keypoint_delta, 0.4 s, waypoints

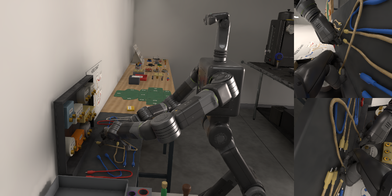R -145 685 1411, -51 69 51, -61 12 -78, 0, tips 17 37 106, 19 56 107, 6 43 70, -10 40 63, -21 39 56. L -218 663 1274, -70 70 18, -24 0 -97, 0, tips 17 -36 106, 19 -53 108, 6 -45 62, -10 -42 56, -22 -42 51. Base. Camera 1513, 1 29 96, 100 -4 0

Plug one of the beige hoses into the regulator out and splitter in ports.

R493419498474500476477499464t501507496i501493496m500500495r500500496l500501497 L500433494500500490498500491t502493497i502507496m500500500r500500500l501500500 B500500500
